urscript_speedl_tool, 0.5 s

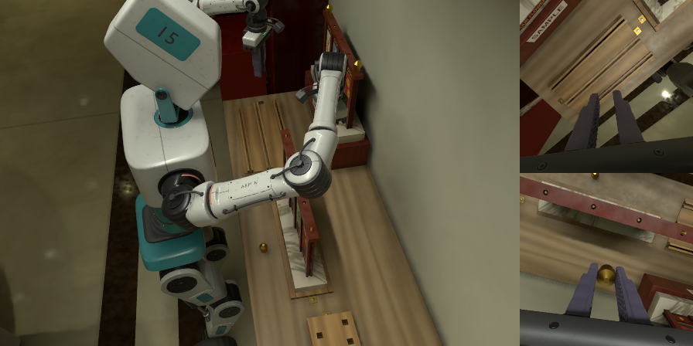R 140 892 877, -1 100 0, -27 0 96, 27. L -50 917 1259, -1 100 1, -43 0 -90, 22. Base. Camera 2029, -4 76 65, 100 6 0

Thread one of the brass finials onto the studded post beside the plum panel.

speedl(in_tool([0.059, 0.163, 0.000, 0.02, -0.01, -0.70]), a=5) # right
rq_move(254) # right
speedl(in_tool([0.000, 0.000, 0.000, 0.00, 0.00, 0.00]), a=5) # left
rq_move(212) # left
set_base([0.000, 0.000, 0.000])
